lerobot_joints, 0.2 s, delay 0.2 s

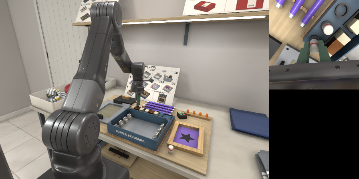R joints -15 47 79 0 54 60, 600 76 886, 0 1 -100, -71 -71 0, 19. Torso joints 449. Base. Camera -158 -326 1286, 82 46 -34, 49 -87 0
{"j1.pos": -14.7, "j2.pos": 46.5, "j3.pos": 79.3, "j4.pos": 0.4, "j5.pos": 54.1, "j6.pos": 59.6, "grip.pos": 18, "t1.pos": 449.4, "forward.pos": 0.0, "left.pos": 0.0, "turn_left.pos": 0.0}

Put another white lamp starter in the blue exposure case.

{"j1.pos": -14.8, "j2.pos": 46.9, "j3.pos": 79.5, "j4.pos": 0.4, "j5.pos": 53.6, "j6.pos": 59.7, "grip.pos": 10, "t1.pos": 449.3, "forward.pos": 0.1, "left.pos": 0.0, "turn_left.pos": 0.0}
